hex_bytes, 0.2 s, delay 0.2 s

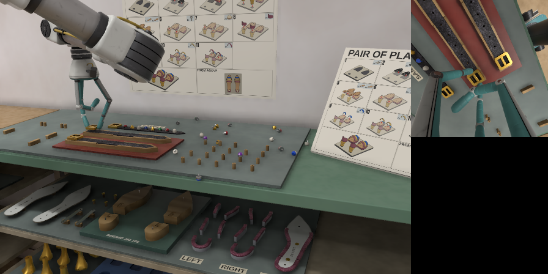R -361 313 1139, 1 100 -2, -99 0 -10, 50, tips 0 -25 199, -38 -22 123, -21 14 200. Base. Camera 361, -1 30 95, 100 3 0

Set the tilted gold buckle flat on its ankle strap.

8067FF81982980F801CD0800800800800800800800800800800800800
